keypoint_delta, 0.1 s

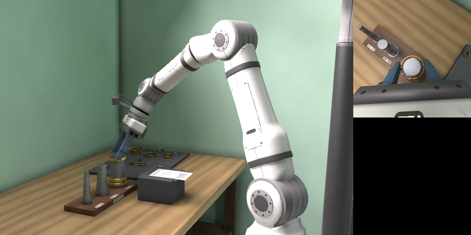R -180 342 1320, -47 87 -17, -33 0 94, 52. Base. Camera 465, 0 17 99, 100 -2 0

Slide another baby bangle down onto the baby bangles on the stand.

R500524499497500508502500494 B500500500
